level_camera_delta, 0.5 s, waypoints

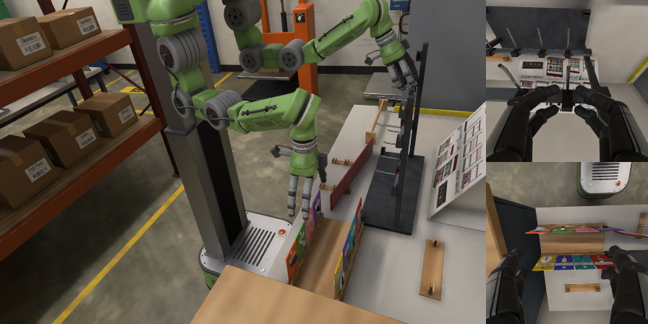R 70 608 692, 0 100 0, 46 0 89, 126, tips 18 -74 147, 18 74 147, -18 74 147, -18 -74 147. L 461 512 1068, 43 88 -22, 46 0 89, 23, tips 19 20 146, 18 -19 146, -18 -22 147, -18 20 147. Base. Camera 863, -10 56 82, 99 17 0

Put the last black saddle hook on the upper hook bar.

R500500500500500500500i500500500m500500500 L500497500496500494499t500499500i500500500m500502499r500500499 B500500500
